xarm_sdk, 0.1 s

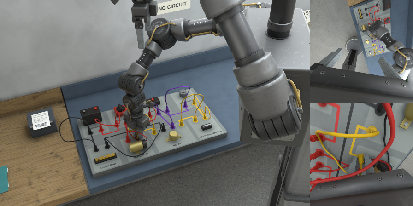R 536 -158 48, 0 0 -100, -89 46 0, 19. L 451 -79 589, 0 1 -100, 1 -100 -1, 110. Base. Camera 220 926 1135, 16 -76 -63, -98 -16 -5
right.set_servo_cartesian([535.6, -157.8, 47.6, 179.9, 0.2, -117.5])
right.set_gripper_position(145)
left.set_servo_cartesian([450.6, -79.0, 589.4, -179.7, 0.2, 0.3])
left.set_gripper_position(850)
base.move(0.0, 0.0, 0.0)

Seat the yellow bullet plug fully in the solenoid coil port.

right.set_servo_cartesian([535.3, -157.8, 47.7, 180.0, 0.0, -117.5])
left.set_servo_cartesian([450.2, -79.2, 589.6, -179.7, 0.2, 0.3])
